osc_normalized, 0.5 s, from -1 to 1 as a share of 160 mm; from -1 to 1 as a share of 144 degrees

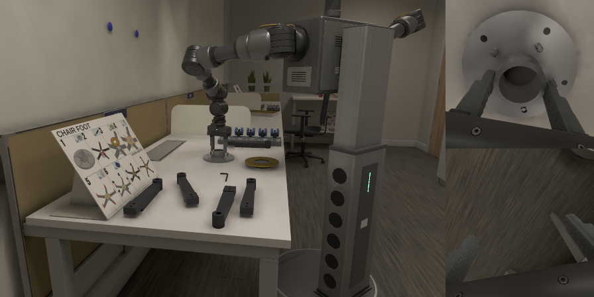R 258 -608 309, 0 0 -100, 0 100 0, 110. L 485 241 47, 0 0 -100, 91 41 0, 62. Base. Camera -790 1124 429, 79 -56 -24, -58 -82 0

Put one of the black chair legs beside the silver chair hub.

[0.000, 0.000, 0.000, 0.000, 0.000, 0.000, -1.00, -0.001, 0.000, 0.037, 0.000, 0.000, 0.000, -0.38, 0.000, 0.000, 0.000]
